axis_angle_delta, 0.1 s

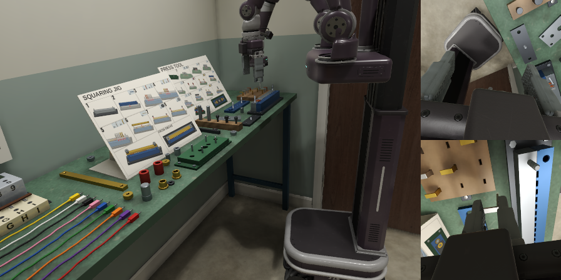R 394 -354 940, -2 0 -100, -97 25 2, 21. L 352 130 1062, -1 0 -100, 59 -81 0, 94. Base. Camera 168 1292 1263, 29 -88 -37, -96 -28 -8

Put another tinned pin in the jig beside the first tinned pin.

right position: -1.1 5.4 0.0; rotation: 0.60 -0.80 -0.02 0.5; gripper: 1.0
left position: 0.1 0.0 0.0; rotation: -0.88 -0.47 -0.02 0.1
